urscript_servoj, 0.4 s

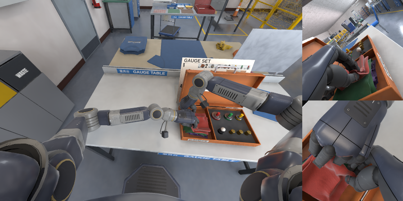R joints 41 84 -99 88 90 -80 -45, 451 -201 66, -3 -53 -85, -6 85 -53, 0, tips 16 34 124, 25 49 125, 4 50 125, -10 43 56, -22 42 51. L joints 18 52 -94 89 88 -21 -42, 373 -197 67, 6 -54 -84, -1 84 -54, 0, tips 15 -39 125, 25 -54 125, 8 -53 126, -10 -43 56, -22 -42 51. Torso joints 553. Base. Head 5 52. Camera 109 6 607, 61 5 -79, 9 -100 0
servoj([0.7138, 1.4685, -1.7204, 1.5402, 1.5721, -1.3946, -0.7830]) # right
rq_move(254) # right
set_thumb([0.016, 0.034, 0.124]) # right
set_index([0.025, 0.049, 0.125]) # right
set_middle([0.004, 0.050, 0.125]) # right
set_ring([-0.010, 0.043, 0.056]) # right
set_little([-0.022, 0.042, 0.051]) # right
servoj([0.3150, 0.9047, -1.6365, 1.5474, 1.5422, -0.3636, -0.7389]) # left
rq_move(255) # left
set_thumb([0.015, -0.039, 0.125]) # left
set_index([0.025, -0.054, 0.125]) # left
set_middle([0.008, -0.053, 0.126]) # left
set_ring([-0.010, -0.043, 0.056]) # left
set_little([-0.022, -0.042, 0.051]) # left
set_torso([0.553])
set_base([0.000, 0.000, 0.0000])
set_head([0.0878, 0.9081])

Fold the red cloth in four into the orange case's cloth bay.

servoj([0.7128, 1.4684, -1.7206, 1.5395, 1.5720, -1.3947, -0.7830]) # right
rq_move(182) # right
set_thumb([0.014, 0.025, 0.125]) # right
set_index([0.024, 0.068, 0.125]) # right
set_middle([0.006, 0.069, 0.125]) # right
set_ring([-0.010, 0.040, 0.066]) # right
set_little([-0.021, 0.039, 0.058]) # right
rq_move(183) # left
set_thumb([0.015, -0.025, 0.124]) # left
set_index([0.024, -0.068, 0.125]) # left
set_middle([0.006, -0.068, 0.125]) # left
set_ring([-0.010, -0.040, 0.065]) # left
set_little([-0.021, -0.039, 0.059]) # left
set_base([0.000, 0.000, -0.0003])
